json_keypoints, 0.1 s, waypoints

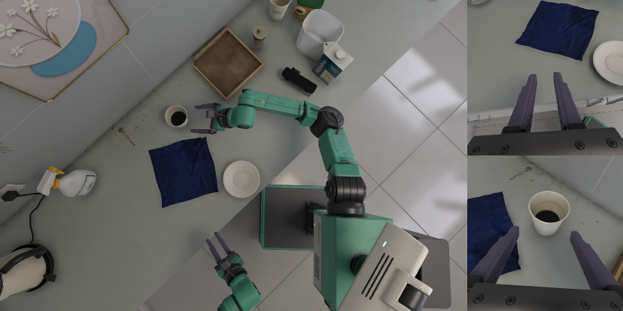R 550 -443 110, 78 -10 -62, -12 -99 0, 80. L 466 -12 153, 50 -55 -67, -74 -67 0, 25. Camera 401 -214 1148, 0 -9 -100, -100 -3 0
{"right": {"points": [457.0, -431.4, 184.7, 556.2, -393.4, 109.9, 544.0, -492.6, 109.9]}, "left": {"points": [406.1, 53.5, 233.9, 449.1, -27.3, 153.0, 482.8, 3.3, 153.2]}}

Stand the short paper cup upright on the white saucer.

{"right": {"points": [475.5, -439.1, 165.6, 575.2, -401.4, 91.2, 562.9, -500.5, 91.6]}, "left": {"points": [405.6, 54.0, 233.4, 449.0, -27.2, 153.0, 482.5, 3.6, 152.9]}}
